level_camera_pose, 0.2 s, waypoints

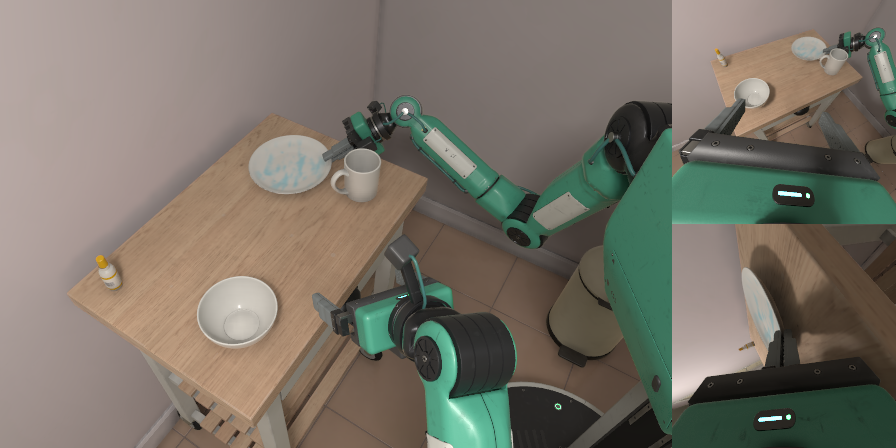R -14 839 912, -84 51 -18, 50 86 11, 2. L 36 565 364, -40 58 71, 90 13 41, 110. Camera 1743, 0 77 64, 100 0 0
R497710478416551482550586511002 L509641341460558571590513541110

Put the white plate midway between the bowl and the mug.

R497708478415549482548587511000
